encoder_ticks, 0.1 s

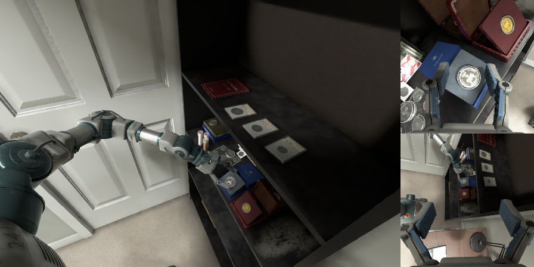R joints 121 44 -46 102 -57 90 -20, 348 -108 1384, 28 73 -63, 91 2 42, 96. L joints 40 62 -52 108 -118 27 -21, 566 238 830, 67 -51 -54, -73 -59 -34, 57. Torso joints 306. Base. Camera 312 -106 1437, 26 69 -67, 94 -35 0
3419,2551,1524,3209,1396,3071,1817,96,2497,2755,1451,3275,706,2359,1809,57,306,0,0,2048

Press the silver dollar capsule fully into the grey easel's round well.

3419,2551,1524,3209,1396,3072,1818,96,2533,2770,1401,3245,883,2316,1585,57,306,0,0,2048
